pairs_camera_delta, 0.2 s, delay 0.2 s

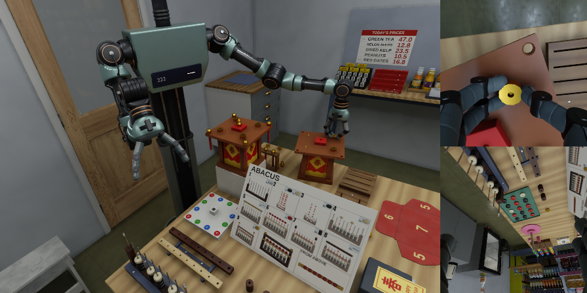R -171 56 707, 35 94 0, 86 -32 39, 126, tips 0 -75 146, 12 74 147, -12 74 147. L 553 -51 1166, 8 85 51, 66 34 -67, 13, tips 0 15 144, 12 -15 145, -12 -15 146. Base. Camera 795, -8 -85 -52

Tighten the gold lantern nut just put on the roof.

R: position x=-1 y=+0 z=+0 index index_x=+0 index_y=+0 index_z=+0 middle middle_x=+0 middle_y=+0 middle_z=+0 | L: position x=-2 y=+0 z=-1 rotation rx=+3.8 ry=+40.5 rz=+24.6 grip=-13 thumb thumb_x=+0 thumb_y=-35 thumb_z=-24 index index_x=+0 index_y=+28 index_z=-15 middle middle_x=+0 middle_y=+30 middle_z=-16 | base forward=+0 left=+0 turn_left=+0.0
